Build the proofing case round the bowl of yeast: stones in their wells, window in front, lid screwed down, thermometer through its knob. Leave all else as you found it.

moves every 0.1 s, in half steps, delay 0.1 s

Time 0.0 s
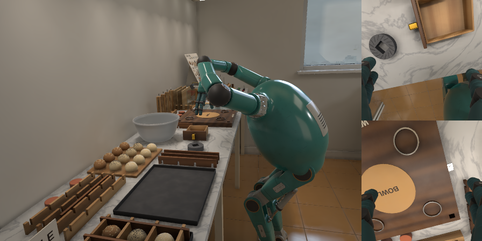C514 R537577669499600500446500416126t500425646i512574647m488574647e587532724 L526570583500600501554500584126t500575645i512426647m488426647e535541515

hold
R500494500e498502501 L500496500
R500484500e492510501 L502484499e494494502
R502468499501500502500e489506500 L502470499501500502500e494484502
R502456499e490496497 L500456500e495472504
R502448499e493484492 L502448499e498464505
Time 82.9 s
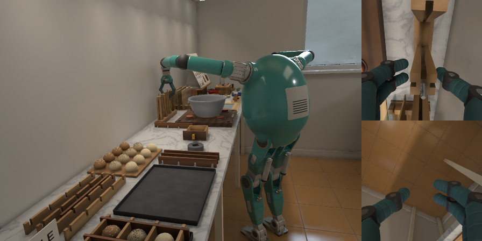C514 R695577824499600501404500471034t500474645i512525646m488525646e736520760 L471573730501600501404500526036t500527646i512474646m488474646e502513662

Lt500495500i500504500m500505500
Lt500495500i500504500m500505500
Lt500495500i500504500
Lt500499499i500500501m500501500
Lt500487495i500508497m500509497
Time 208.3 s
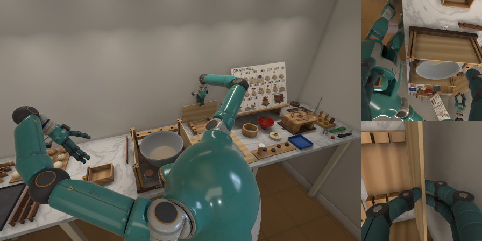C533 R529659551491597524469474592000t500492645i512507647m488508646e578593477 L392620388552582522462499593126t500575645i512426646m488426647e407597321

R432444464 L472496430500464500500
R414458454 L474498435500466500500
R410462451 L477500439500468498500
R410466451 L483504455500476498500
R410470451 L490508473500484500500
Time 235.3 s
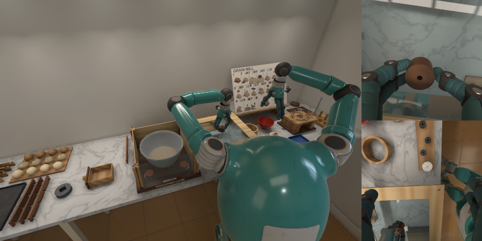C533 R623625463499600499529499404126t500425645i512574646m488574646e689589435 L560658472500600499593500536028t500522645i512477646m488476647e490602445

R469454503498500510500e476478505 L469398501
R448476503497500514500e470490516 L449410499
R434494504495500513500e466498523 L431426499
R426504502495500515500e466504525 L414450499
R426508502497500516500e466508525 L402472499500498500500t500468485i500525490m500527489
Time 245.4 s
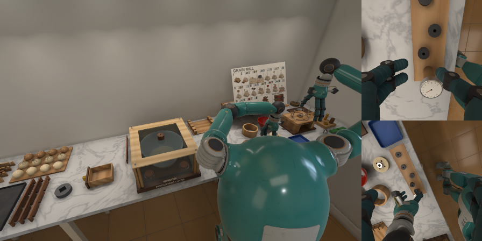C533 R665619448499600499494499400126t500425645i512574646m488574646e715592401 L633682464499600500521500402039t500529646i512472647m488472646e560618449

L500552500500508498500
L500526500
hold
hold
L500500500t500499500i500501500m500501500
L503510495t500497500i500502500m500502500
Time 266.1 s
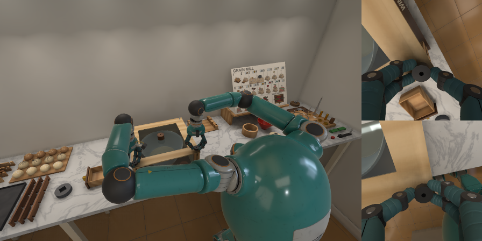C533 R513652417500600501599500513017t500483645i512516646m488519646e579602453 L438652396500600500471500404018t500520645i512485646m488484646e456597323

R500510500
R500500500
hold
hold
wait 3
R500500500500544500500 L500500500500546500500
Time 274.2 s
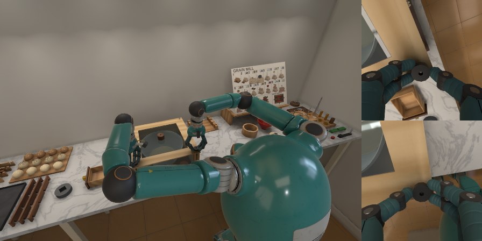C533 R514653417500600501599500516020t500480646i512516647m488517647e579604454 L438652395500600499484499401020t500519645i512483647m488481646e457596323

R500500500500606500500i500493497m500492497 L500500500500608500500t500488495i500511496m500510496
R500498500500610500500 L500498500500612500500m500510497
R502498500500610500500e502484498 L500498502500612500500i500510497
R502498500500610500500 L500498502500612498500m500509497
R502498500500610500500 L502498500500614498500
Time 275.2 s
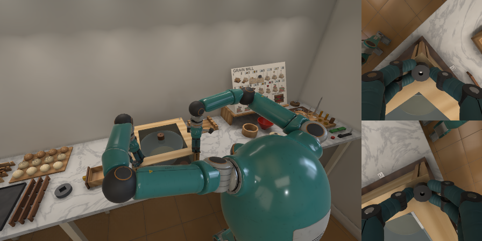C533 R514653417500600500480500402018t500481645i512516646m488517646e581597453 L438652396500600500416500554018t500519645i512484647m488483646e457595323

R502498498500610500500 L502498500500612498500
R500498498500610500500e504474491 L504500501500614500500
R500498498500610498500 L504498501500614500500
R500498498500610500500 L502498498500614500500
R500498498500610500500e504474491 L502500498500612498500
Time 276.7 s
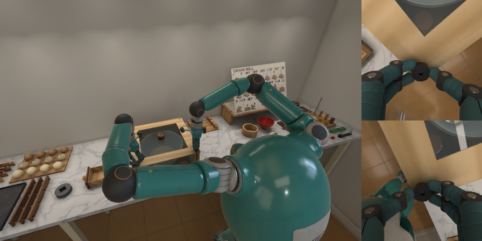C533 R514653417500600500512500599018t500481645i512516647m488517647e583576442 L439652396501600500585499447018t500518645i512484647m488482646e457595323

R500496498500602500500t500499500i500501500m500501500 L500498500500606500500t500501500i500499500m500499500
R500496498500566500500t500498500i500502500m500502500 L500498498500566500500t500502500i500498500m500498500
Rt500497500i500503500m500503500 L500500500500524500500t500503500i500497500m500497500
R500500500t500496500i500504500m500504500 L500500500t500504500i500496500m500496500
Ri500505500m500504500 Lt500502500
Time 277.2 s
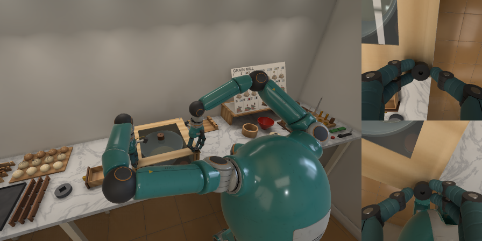C533 R514653417500600501573500568023t500479646i512519647m488519647e583571436 L439652395501600500529500404023t500521645i512481647m488480647e457596323

R500500500500500500500i500505500 Lt500501500i500496500
R500500500500492500500i500503500 L500500498500492500500t500501500
R502500500500454500500i500501500e502506509 L502500500500454500500m500499500
R502500500500414500500 L502500500500412500500
R502498502500394500500 L500498500500392500500
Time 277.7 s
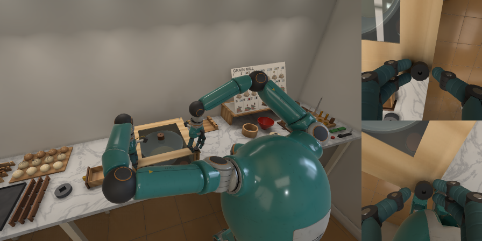C533 R514653417500600501563500578031t500475646i512524647m488523647e583571437 L439652395501600500542500409030t500524646i512477647m488477647e457596323

R502500502500390500500e499530531 L500500502500388500500
R500498502500390500500 L500498502500386500500
R500500500500388500500 L500498500500386500500
R500500500500388500500e500526520 L500498500500386502500
R502500500500390500500 L500500502500388502500
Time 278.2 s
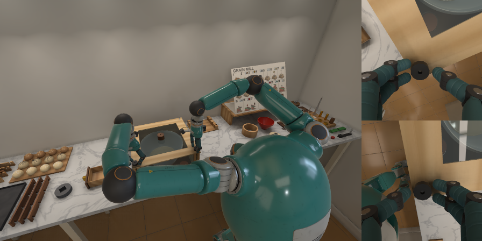C533 R514652417500600500468500595031t500475646i512524647m488523647e583580445 L439652396501600500599499489031t500524646i512477647m488477647e457595323

R502500500500390500500 L500500500500388500500
R500502500500390500500e498528518 L500500500500388500500
R500502502500390500500 L500498502500388500500
R500500502500390500500e497524512 L500500500500388500500
R500498502500390500500 L498500500500386500500
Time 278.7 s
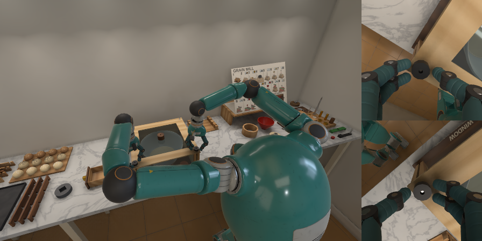C533 R515653417500600500402500522031t500475646i512524647m488523647e582587450 L439652396501600501560499580031t500524646i512476647m488477647e457595323

R500500500500390500500 L498500500500388500500
R500502500500388500500e496524509 L500502502498388500500e495508503
R500500502500388500500 L500500500498388502500
R500500500500390500500 L500498500500388502500
R500502500500390500500e495518503 L498500498500386500500
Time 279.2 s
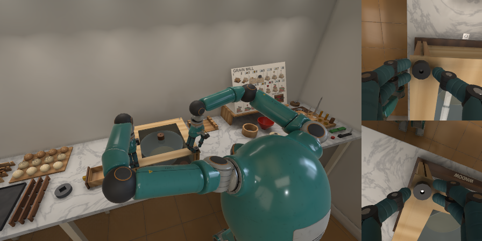C533 R514652417500600500431500427031t500475646i512524647m488523647e581593453 L438652396500600501461500592031t500524646i512476647m488477647e457596323

R500500500500390500500 L500500500500386500500
R498500500500390500500 L500500500500388500500
R498500502500388500500e494516501 L500500500500388500500
R500500500500388500500 L500500498500386500500
R500500498500388500500 L500500498500386500500
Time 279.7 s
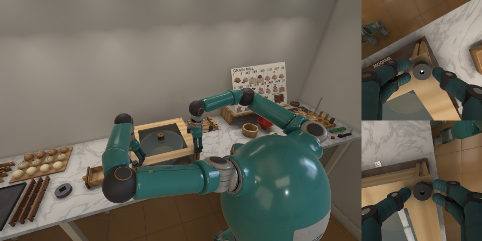C533 R514653417500600500526500403031t500475646i512524647m488523647e580599454 L438652396500600500401500513031t500524646i512476647m488477647e457596323

R500504498500390500500 L500502500498386500500
R498502500500390500500e496510501 L500502500498388500500
R500502500500388500500t500505500i500495500m500495500 L500502500500388502500t500496500i500505500m500504500
R500502500500388500500t500506500i500494500m500494500 L500500498500386502500t500495500i500506500m500505500
R500500498500396500500t500506500i500494500m500494500 L500500498500394500500t500495500m500505500
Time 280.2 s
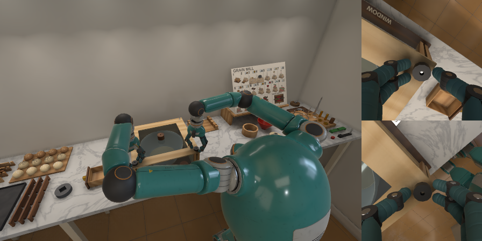C533 R514653417500600500596500472030t500476646i512523647m488523647e579603454 L438652396500600500439500421029t500524646i512477647m488477647e457595323

R500500498500436500500t500506500i500494500m500494500e500502498 L500500500500434500500t500495500i500506500m500505500
R500500500500476500500t500501500i500494500m500499500 L500500500500476500500t500499500i500506500m500505500
Rt500500499i500494499m500499499 Lt500499499i500501499m500501499
Rt500507497i500496498m500494498 Lt500493497i500504498m500504498
R500502500500508500500t500513495i500495497m500491497 L500502500500508500500t500488496i500507497m500507497
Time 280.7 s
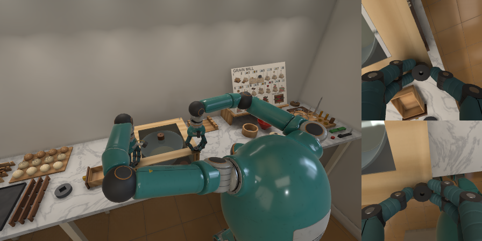C533 R514653417500600501598500522021t500479647i512516647m488518647e579604454 L438652395501600500486500401021t500520646i512483647m488482647e457595323

R500500500500546500500 L500500500500546500500t500486495i500509497m500510497
R500500500500588500500i500495498 L500500500500588500500i500510496
R500500500500606500500i500494498m500491497e502486498 L500500500500608500500
R500500500502610500500 L500500500500612500500
R500498500502612500500 L500500500500614498500
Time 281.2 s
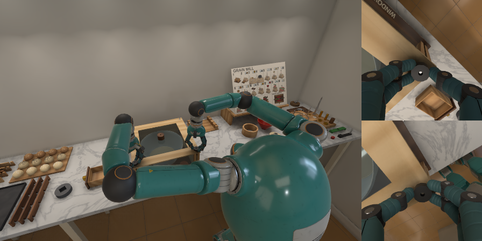C533 R514653417500600500595500470018t500481645i512516646m488518647e579603454 L438652395500600499437500422018t500518645i512484646m488482646e457595323

R500498500500612500500e504484499 L500500502500614498500
R502500500500610500500 L500500502500612500500
R500498500500612500500 L502498502500612500500
R500498500500612500500e505482497 L502498500500614500500
R500498500500610500500 L502500500500614498500
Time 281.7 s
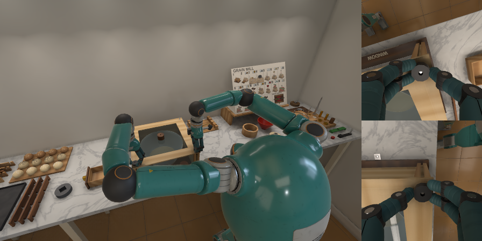C533 R514653417501600500523500403018t500481645i512516646m488518647e580599454 L438652396500600500401500515018t500518645i512484646m488483646e457595323

R502498500500610500500 L502500500500614498500e498506498
R502498500500612500500t500512496i500493498m500490497e505478497 L502500500500614498500
R500498500500612500500 L504498501500614500500
R500498500500612500500 L502498498500612500500
R500498500500612500500i500492497m500489496e504474491 L502500500500612500500
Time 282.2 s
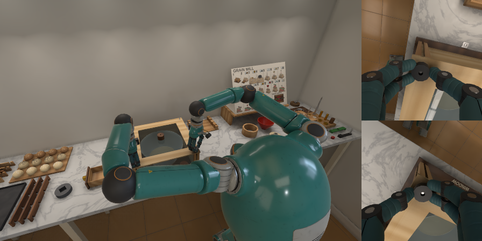C533 R514653417500600499429500430018t500482646i512516646m488518647e581594453 L438652396500600500464500593018t500518645i512484646m488483646e457596323

R500498500502610500500t500512496 L502500500500612498500
R502498498500612500500t500513495m500488496 L502498498500614498500
R502498498500612500500t500514495i500491497m500487496e505472489 L502498498500614500500
R500498500500610500500 L502500498500612500500
R500498500500610500500e502470482 L500498498500612500500
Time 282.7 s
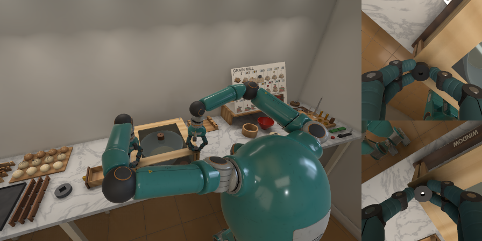C533 R514653417499600500403500525018t500482646i512516646m488518647e582587450 L439652396501600500563499578018t500518645i512484646m488483646e457596323

R500498498500612500500 L500498498500614498500
R500498498500612500500 L500500498500612498500
R500498498500610500500e502470480 L500500498500612500500
R500498498500610500500 L500498498502614500500
R498498498500610500500e502468474 L500498498500614498500
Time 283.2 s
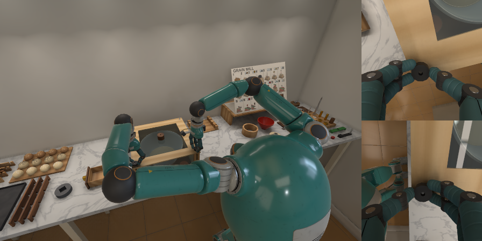C533 R514653417500600501471499596018t500482646i512516647m488518647e583580445 L439652396501600500599499486018t500518645i512484646m488483647e457596323

R498496498500612500500t500510496i500493497m500490496 L500498500500612500500t500490497i500507498m500507498
R500496498500612500500t500504499i500498499m500497499 L500498500500612500500t500497499i500502499m500502499
R500496500500604500500t500499500i500501500m500501500e498474471 L500498500500606500500t500501500i500499500m500499500
R500498500500564500500t500498500i500502500m500502500 L500500500500568498500t500502500i500498500m500498500
R500498498500524500500t500497500i500503500m500503500 Lt500503500i500497500m500497500
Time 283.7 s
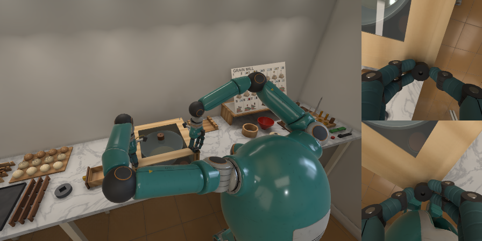C533 R514653417500600501566499575020t500481646i512517647m488519648e583572438 L439652395501600500539499408020t500519646i512482647m488482647e457596323

Rt500496500i500504500m500504500 L500500500500504500500t500504500i500496500m500496500
Rt500496499i500505499m500504499 Lm500496500
Ri500505499 Li500497500
R500500500500492500500i500503500 L500500498500492500500
R502500500500454500500i500501500 L500498498500452500500
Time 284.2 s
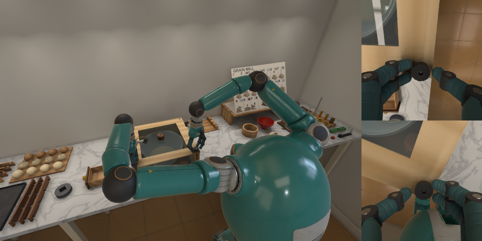C533 R514653417500600501574499568030t500476645i512523646m488523647e583571437 L439652396501600500528499404029t500524646i512478647m488477647e457596323

R502498500500412500500e505520526 L502498500500412500500i500499500
R502498502500392500500i500499500 L502498502500392500500
R500498502500390500500m500499500e502526527 L500498502500388500500
R500500502500390500500 L500498500500386500500
R502498500500390500500e501526523 L500498500500386502500
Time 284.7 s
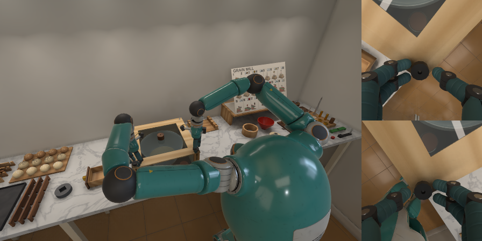C533 R514653417500600501509499600031t500476645i512524646m488524647e583577443 L439652396501600500586499449030t500524646i512477647m488476647e457595323

R502498500500390500500 L500498500500388502500
R502500500500390500500 L500500502500388500500e496506501
R500504500498388500500 L500500502500386500500
R500500502500388500500e497526516 L500498502500386500500
R500500502500390500500 L500502498498388500500
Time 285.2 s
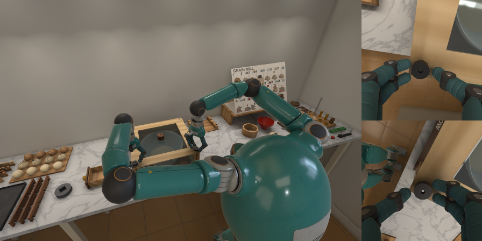C533 R514652417499600500419500559031t500476645i512524646m488523646e583585449 L439651396501600501587499549030t500524646i512477647m488476647e457596323

R500500500500388500500e497524512 L500500500500388500500
R500498500500388500500 L500498500500386500500
R500500502500388500500 L500500500500386500500
R500502502500390500500e496522507 L498500500498388502500
R500502500500390500500 L498500502500388502500
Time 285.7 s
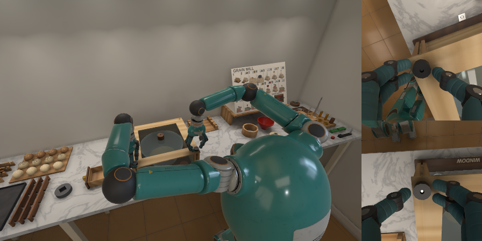C533 R514652417500600500408500461031t500476645i512524646m488523646e582592452 L439652396501600501501499600030t500524646i512477647m488476647e457596323

R500500500500390500500 L500500500500388500500
R500500500500388500500e495518503 L500500498500386500500
R500500502500388500500 L498498500500386500500
R498500500500388500500 L498500500500386500500
R498502500500390500500e494516501 L500502500500388500500
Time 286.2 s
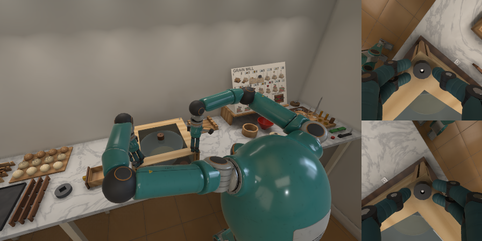C533 R514652417500600500486500401031t500476645i512523646m488523646e581597453 L438651396500600501414500551030t500524646i512477647m488476647e457595323

R498500500500390500500 L500500500500388502500
R500500500500388500500 L500500498500388500500
R500502498500388500500e496514501 L500502498500388500500
R500502500500390500500 L500500500500388500500
R500502500500390500500t500503500i500496500m500496500 L502500500500388500500t500495500i500504500m500505500
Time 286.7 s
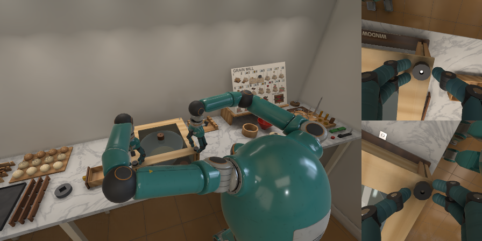C533 R514653417500600500578500437031t500476645i512523646m488523646e579602454 L438652395500600500412500452030t500524646i512477647m488476647e457595323

R500502500500388500500t500504500m500495500e498510502 L502502498498386500500i500505500
R500502498500396500500i500496500m500495500 L500502498500394500500t500495500i500505500m500505500
R500500498500434500500t500504500i500496500m500495500 L500502500500434500500t500495500i500505500m500506500
Rt500504500i500496500m500495500 L500500500500476500500t500499500i500505500m500506500
R500500500500496500500t500499500i500496500m500495500 Lt500499500i500501500m500502500
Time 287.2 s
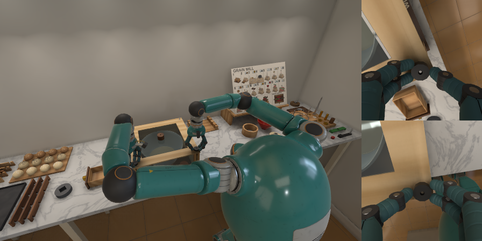C533 R514653417500600501598500521022t500479645i512519646m488518647e579605454 L438652395501600500484500401021t500519646i512482647m488481647e457595323

Ri500495500m500501500 Lt500493498i500503499m500504498
Rt500505498i500498499m500496498 Lt500488495i500506497m500507496
R500500500500508500500t500512496i500496498m500494497 L500500500500508500500t500485494i500509497m500511496
R500500500500546500500t500513496i500494497m500492497 L500500500500546500500i500509496
R500500500500588500500t500510497i500495498m500493498 L500500500500588500500i500510497
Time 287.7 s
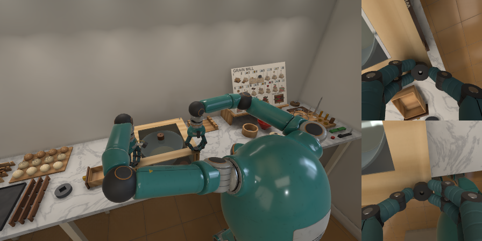C533 R514653417500600501599500517019t500480645i512517646m488516646e579605454 L438652395501600500480500402018t500518645i512483646m488482647e457595323

R500500502500608500500t500509497e504484499 L500500502500608500500
R500500502500610500500 L500498502500612500500
R502500500502612500500 L500500502500614498500
R502500500502612500500 L502500502500614498500
R502498500500610500500e504482499 L502498502500612500500
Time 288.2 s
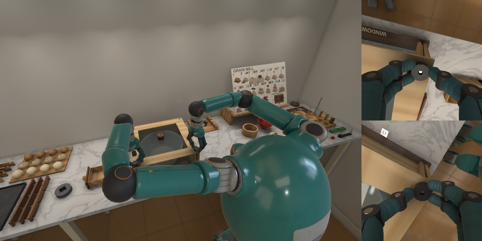C533 R514653417500600501569500427019t500481645i512517646m488517646e579602454 L438652395501600500407500464018t500518645i512483647m488482647e457595323

R502498500500612500500 L502500500500612500500
R502498500500612500500 L502500500500614500500
R502500500500610500500e505480497 L502498500500614498500e498506498
R500500500500610500500 L502500500500612498500
R500498500500612500500 L504500501502612500500
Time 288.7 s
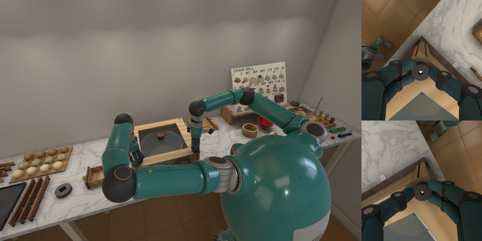C533 R514653417500600500473500404019t500481645i512517646m488517647e580598453 L438652396500600500422500563018t500518645i512483647m488483647e457595323

R500498498500612500500e505478495 L504500501500614500500
R502498498500610500500 L502498500500614500500
R502498498500612500500 L502498498500612498500
R500498498500612500500e504474491 L502500498500612498500
R500498498500612500500 L502500498500614500500
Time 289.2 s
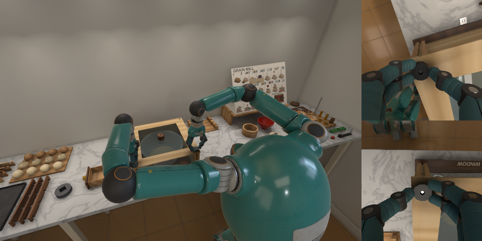C533 R514653417500600499403500474019t500481645i512517646m488517647e582592452 L438652396501600501515499599018t500518645i512483647m488483647e457596323

R500498498500610500500 L502498498500614500500
R500498498500612500500e503472486 L500500498500612500500
R500498500500612500500 L500500498500612498500
R500498500500610500500 L500498498500612498500
R500498498500610500500e502470482 L500498498500612500500
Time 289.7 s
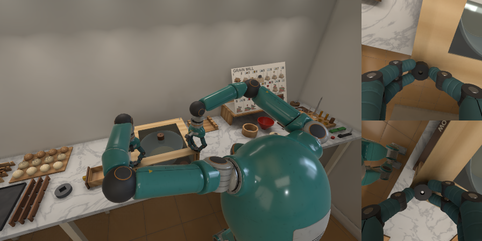C533 R514653417499600500428500569019t500481645i512517646m488517647e583585449 L439652396501600500593499537018t500518645i512483647m488483647e457596323

R498498498500612500500 L500498498502614500500
R498496498500612500500 L500498498502614498500
R498496498500610500500e500468473 L500498498500612498500
R498498498500610500500t500506498i500496499m500494498 L500498498500612500500t500490496i500507497m500508497
R500498498500610500500t500502499i500498499m500498499 L500498498500614500500t500497499i500503499m500503499
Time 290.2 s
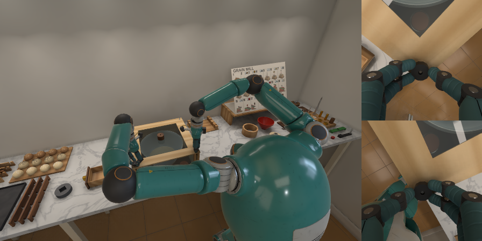C533 R514653417500600501522499598019t500481645i512517646m488517647e583578444 L439652396501600500579499439018t500518645i512483647m488482647e457596323

R500496498500604500500t500499500i500501500m500501500e500472471 L500498500500606500500t500501500i500499500m500499500
R500496500500566500500t500498500i500502500m500502500 L500500500500566500500t500502500i500498500m500498500
R500498500500526500500t500497500i500503500m500503500 L500500500500526500500t500503500i500497500m500497500
Rt500496500i500503500m500503500 Lt500504500i500496500m500496500
Rt500498500i500503500 L500500500t500504500i500495500m500496500
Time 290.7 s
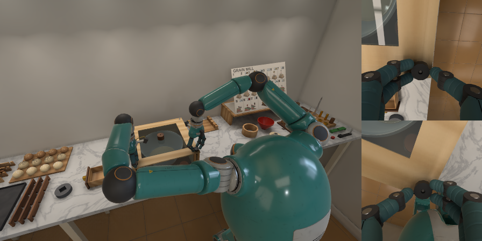C533 R514653417500600501574499567025t500478645i512520646m488520647e583572438 L439652395501600500528500404024t500521646i512480647m488480647e457595323

R500500500500498500500 Li500497500
R500500500500490500500i500502500m500502500 L500500498500492500500
R500498500500454500500t500499500 L500500500500452500500
R502498500500414500500 L500498500500410500500
R502500502500394500500e502526527 L500498502500392500500
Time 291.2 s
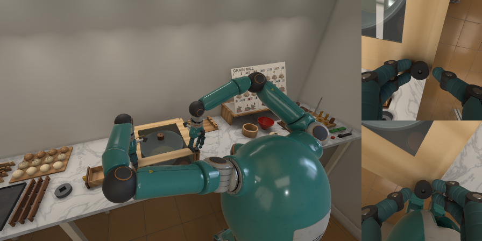C533 R514653417500600501556499583029t500476645i512523647m488523647e583574439 L439652395501600500550499414031t500524646i512477647m488476647e457595323

R502500500500388500500 L500498502500388500500
R500498498500388500500 L502498500500388500500
R500498500500388500500e499528522 L502500500500388502500
R500498502500390500500 L500498502500388502500
R502500502500390500500e498526518 L500500502500386500500
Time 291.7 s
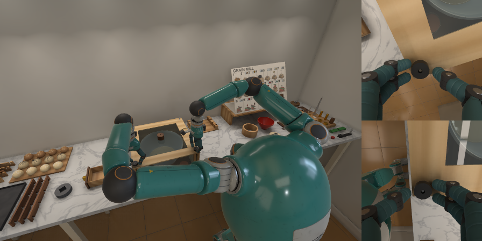C533 R514652417499600501458499591030t500476645i512523647m488523647e583581446 L439652396501600500600499499031t500524646i512477647m488476647e457595323

R502502500498388500500 L500500500500386500500
R500500500498388500500 L500500500500388500500
R500500500500390500500e498524510 L500498500500388500500
R500500502500390500500 L498500500500388500500
R500500502500388500500 L498500500500386500500
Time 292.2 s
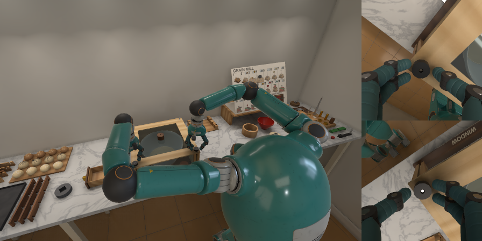C533 R514652417500600500401500511030t500476645i512523647m488523647e582589451 L439651396501600501551499586031t500524646i512477647m488476647e457595323

R500502502500388500500e496522509 L500502502498386500500
R500500500500388500500 L500500502498388502500
R500500500500388500500 L500500500500388502500
R500500500500388500500e497518503 L498498498500388502500
R500500500500390500500 L498500498500388500500
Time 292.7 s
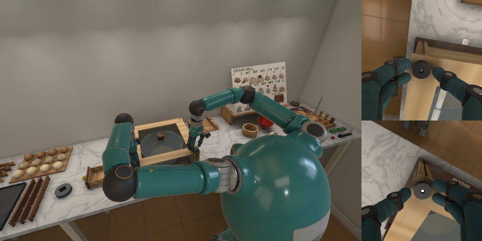C533 R514652417500600500441500420030t500476645i512523647m488523647e581596453 L438652396500600501451499587031t500524646i512477647m488476647e457595323

R498500500500390500500 L500500500500388500500
R500502502500388500500e495516503 L500500500500386500500
R500500500500388500500 L500500500500386500500
R500500500500388500500 L500500500500388500500
R498502498500388500500e496514499 L500500500500388502500e498506500
